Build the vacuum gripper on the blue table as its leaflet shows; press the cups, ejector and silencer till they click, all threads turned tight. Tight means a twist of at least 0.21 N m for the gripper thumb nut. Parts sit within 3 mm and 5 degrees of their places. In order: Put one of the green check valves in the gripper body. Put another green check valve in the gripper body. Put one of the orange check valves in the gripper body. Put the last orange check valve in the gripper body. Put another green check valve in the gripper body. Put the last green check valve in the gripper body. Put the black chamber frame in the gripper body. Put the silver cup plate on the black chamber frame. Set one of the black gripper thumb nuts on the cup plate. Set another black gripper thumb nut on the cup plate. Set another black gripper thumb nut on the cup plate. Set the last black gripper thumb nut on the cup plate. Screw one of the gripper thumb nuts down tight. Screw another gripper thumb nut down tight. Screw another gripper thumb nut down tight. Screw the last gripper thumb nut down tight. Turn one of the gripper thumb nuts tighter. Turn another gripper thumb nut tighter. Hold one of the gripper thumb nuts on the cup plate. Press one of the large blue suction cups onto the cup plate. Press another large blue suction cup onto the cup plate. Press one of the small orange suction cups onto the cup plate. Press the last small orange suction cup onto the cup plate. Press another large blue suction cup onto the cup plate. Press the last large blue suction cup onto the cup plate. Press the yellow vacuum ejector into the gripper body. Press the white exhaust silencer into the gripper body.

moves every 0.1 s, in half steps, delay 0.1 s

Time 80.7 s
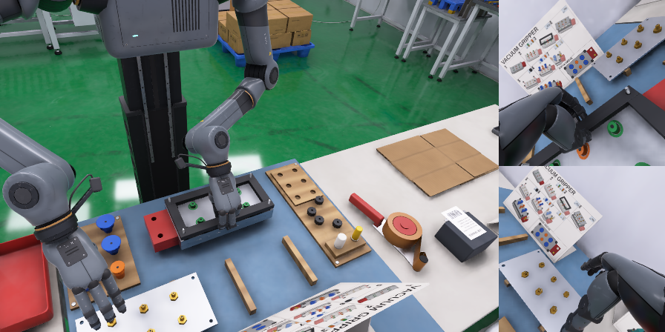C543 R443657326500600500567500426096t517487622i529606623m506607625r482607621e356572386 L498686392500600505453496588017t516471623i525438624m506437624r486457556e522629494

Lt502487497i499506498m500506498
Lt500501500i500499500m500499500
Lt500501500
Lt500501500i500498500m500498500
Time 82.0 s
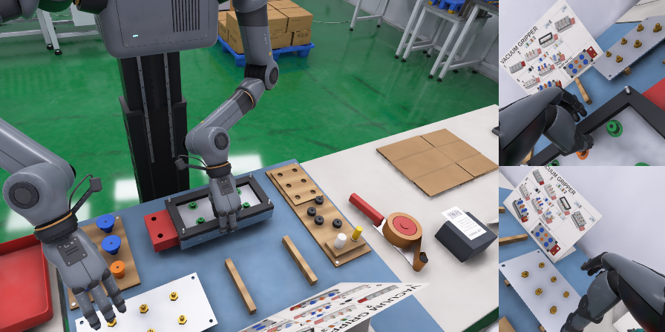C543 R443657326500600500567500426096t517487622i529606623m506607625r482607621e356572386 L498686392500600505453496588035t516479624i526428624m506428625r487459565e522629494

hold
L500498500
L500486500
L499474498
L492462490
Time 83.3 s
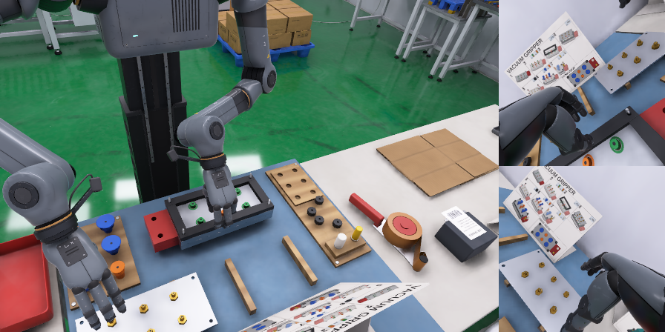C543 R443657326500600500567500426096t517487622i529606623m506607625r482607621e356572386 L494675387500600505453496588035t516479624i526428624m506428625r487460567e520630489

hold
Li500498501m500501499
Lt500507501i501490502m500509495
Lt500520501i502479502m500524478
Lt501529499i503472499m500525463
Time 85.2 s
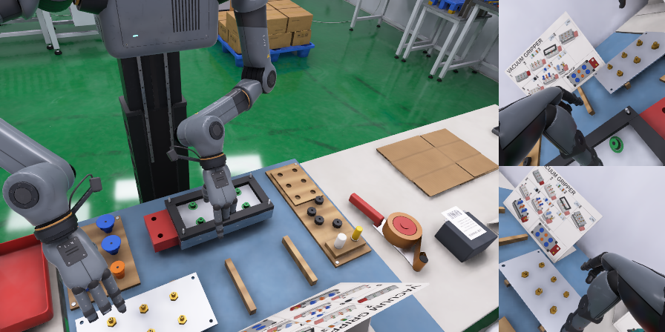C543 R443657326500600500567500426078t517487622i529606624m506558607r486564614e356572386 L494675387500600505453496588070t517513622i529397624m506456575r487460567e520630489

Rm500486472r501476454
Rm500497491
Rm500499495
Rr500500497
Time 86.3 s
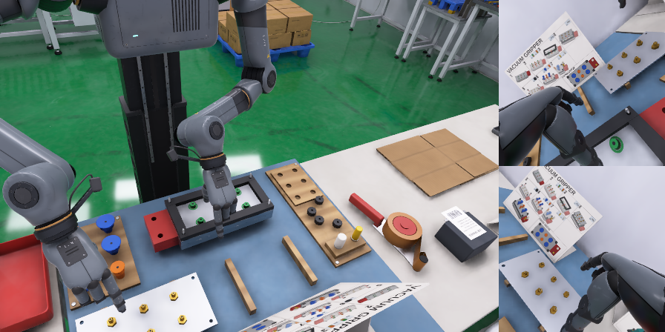C543 R443657326500600500567500426071t517487622i529605624m506544575r487540567e356571385 L494675387500600505453496588069t517513622i529397625m506456575r487460567e520630489

R508504481501478496500t500511502i499483500 L488498473498514501500t500483500i499510500
R511510470499470494500t500512502i499486499 L482498461498518501500t500485497i499509499
R513518462499464494500t500511500i499490493 L482498455496520501500t500489492
R513524460499462494500t500509495i500490487 L480500452496522501500t501488486i500506493
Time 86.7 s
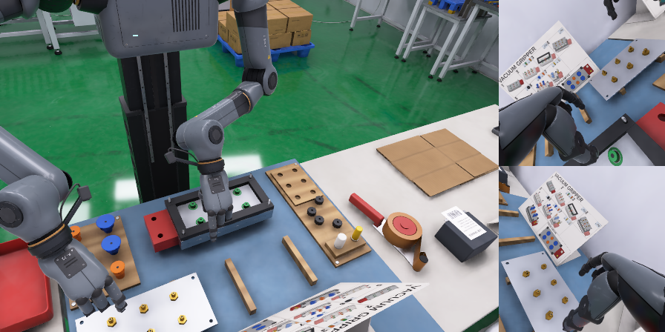C543 R445659320504600501581497442049t517500624i527587623m506544575r487540567e361569381 L491675380500600503464498593045t517494620i528410625m506456575r487460567e520629483

R512530464497468495500t500509491i499489486e551496467 L478500452496522501500t500488487i499510486e511490460
R512538468497472495500t500511485i499490490e541534481 L479498450495522503500t500489491i499511485
R509550478499476496500t500511487i499490496e534564496 L477498448495524503500t500490497i500510490
R508558483501480496500t500511492i499490499 L474498443494526501500t500489499i499511496
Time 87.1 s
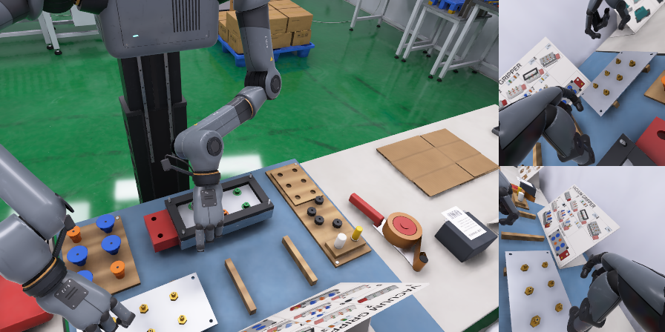C543 R448668313508600500592493460029t517513611i526574609m506544575r487540567e371574376 L486675368499600500481500598024t517480608i527423610m506456575r487460567e522627474

R503564488500484498500t500511497i499488500 L473500440494528501500t500489500i499510499
R502564490499490498500t500511499i500495500 L473504440495528503500i499512500e514476442
R503560495498494500500t500510500i500495500 L473506440495528503500i500505500e521468435
R502552499t500507500i500497500 L477510439493528503500t500498500i499505500e510468439
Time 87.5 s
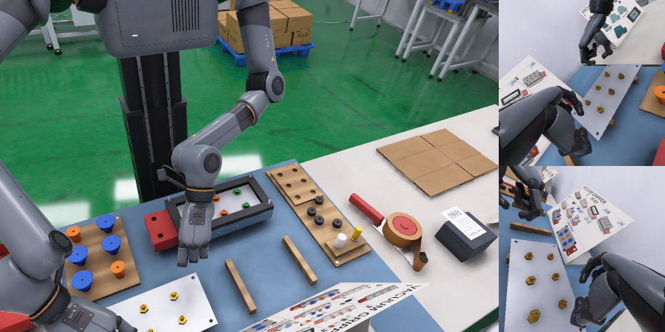C543 R449681311509600501594492468011t517526608i526564609m506544575r487540567e379587377 L480676355498600497502503600007t517470608i526435609m506456575r487460567e524621461

R500534498t500503500i500499500 L478518444493526503500t500506499i500503498
R498520500t500500498i499493497m500500498r500500499 L477526448495526503500t501497497i499512495m500500498r500500498
R498508501t500497500i500499500m500499500r500500501 L480536461496520501500t500501500i500502500m500500501r500499500
R500504502t500502500r500500501 L487542474498512501500t500498501m500500501r500500501
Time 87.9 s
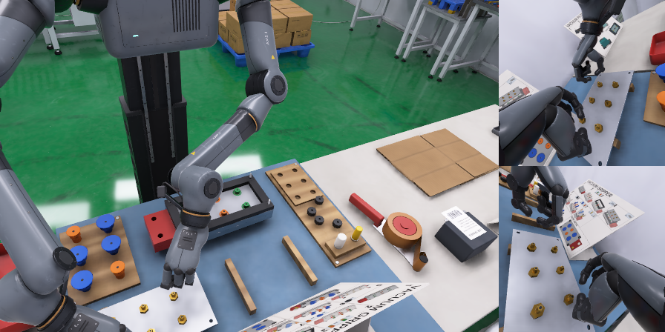C543 R449687311509600501595492469006t517529607i525558607m506544574r487540566e382591378 L476681344496600494520507598003t518469606i525443606m506456574r487460565e521616449

Rt501508498i500495498m500500499r500500499 L494534488498506501500t499501501i500497502m500500501r500500501
Rt500501500i500502500m500501500r500500499 L499520496t501491497i499508496m500500498r500500498
Rt500501499i500499499 L500512502t500499500i500499500m500500499r500500499
Rt499498501i500504502m500500501r500500501 Lr500500501
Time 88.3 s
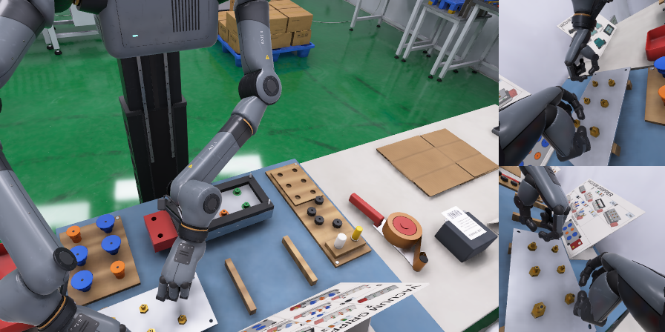C543 R449687311509600501595492469003t518532607i525559608m506544574r487540566e382591378 L475687342495600493522508597000t518465606i525445606m506456574r487460565e518616448

Lm500500501
Ri500502501 Lr500500501
hold
L502500500
hold
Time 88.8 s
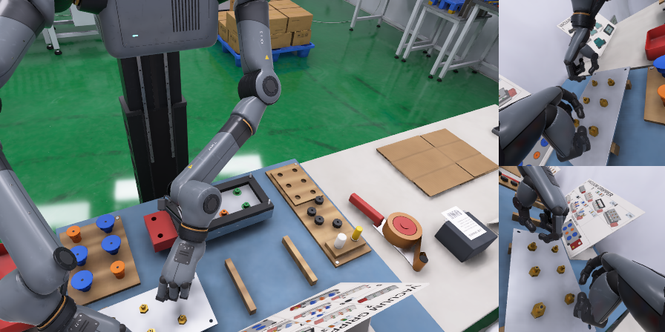C543 R449687311509600501595492469004t517531607i525561609m506544575r487540567e382591378 L475687342495600493522508597005t517469607i525439608m506456575r487460567e518616448

hold
L500500500
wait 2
R500510502 L499512498
R498524501500498502500 L497526497502500500500
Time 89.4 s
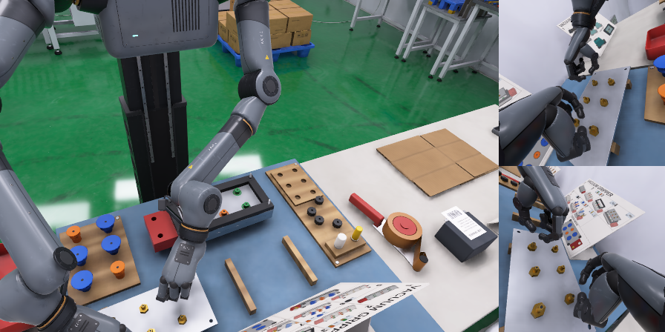C543 R449687311509600501595492469005t517531607i525561609m506544575r487540567e383592378 L475687342495600493522508597005t517469607i525439608m506456575r487460567e517616447

R498534501 L496532499
R500534500 L496534499
R500526500 L498528500
R500514500 L500516500
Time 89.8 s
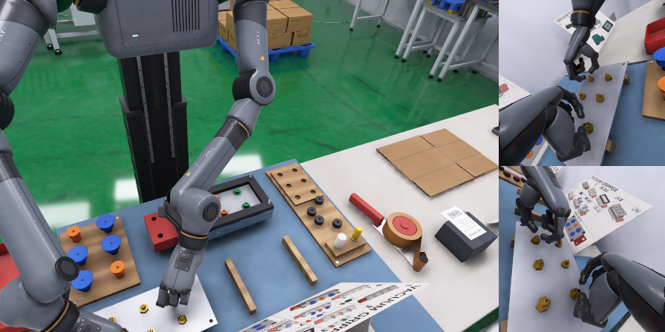C543 R448694311508600501595492470005t517531607i525561609m506544575r487540567e388597379 L474694342495600494522507597005t517469607i525439608m506456575r487460567e512615446

R498508501 L500506500
R500504502
L500500500
hold
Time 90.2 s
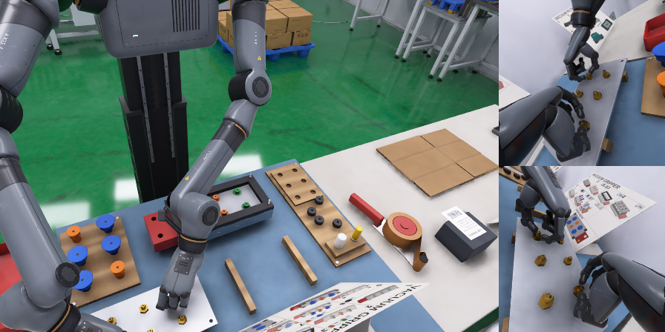C543 R448695311508600501595493469004t517531607i525561609m506544575r487540567e389597379 L474696342495600494522507597005t517469607i525439608m506456575r487460567e511615445

Rt500505500i499495500 Lt500494500i500504500
hold
Rt500505500 Li500504500
Rt500498500i499495500 Lt500501500i500504501
Rt501503498i500496498r500500499 Li500504500
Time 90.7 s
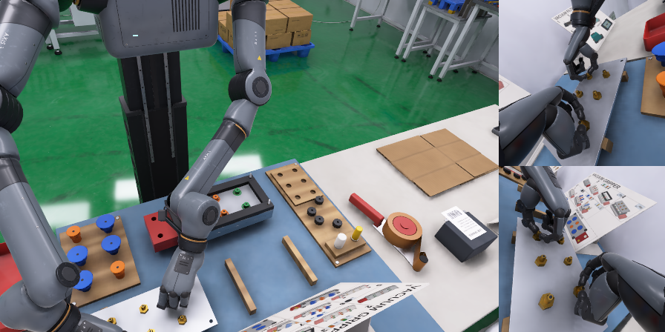C543 R448695311508600501595493469000t517535608i525557609m506544575r487540567e389597379 L474696342495600494522507597000t517465608i525443609m506456575r487460567e511615445

Rt503513492i499487491m500500497r500500497 Lt501492496i499507496m500500499r500500499
Rt504520489i499484487 Lt503481490i499514489m500500497r500500497
Rt503515492i499487491m500500497r500500497 Lt503481489i499514489
Rt502513494i499489493m500500497r500500497 Lt502485493i499512493m500500497r500500497
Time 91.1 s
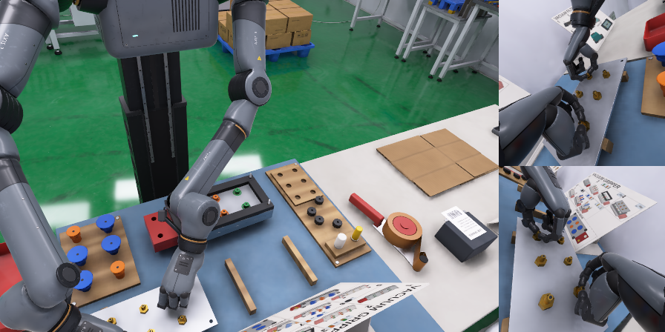C543 R448696311508600501595493469000t517535607i525555608m506544572r487540564e389597379 L474696342495600494522507597000t517465607i525445608m506456573r487460565e511615445

Rt503516493i499486492m500500497r500500497 Lt503484492i499513491m500500497r500500497
Rt502513494i499489493m500500497r500500497 Lt504481490i499516489m500500497r500500497
Rm500500497r500500497 Lt504479488i499518487m500500497r500500497
Rm500500497 Lt504476485i498520484m500500497r500500497
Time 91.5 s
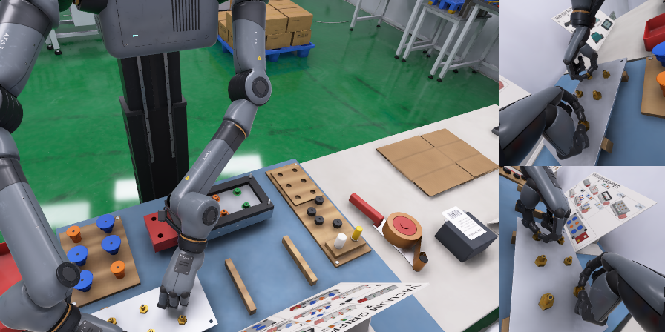C543 R448695311508600501595493469000t517535607i525555609m506544569r487540561e389597379 L474696342495600494522507597000t517465608i525445609m506456569r487460561e511615445

Rm500500497r500501497 Lt505474483i498522482m500500497
Lt505473482i498523481m500500497r500499497
Rt503512494m500500497 Lm500500497
Rr500501499
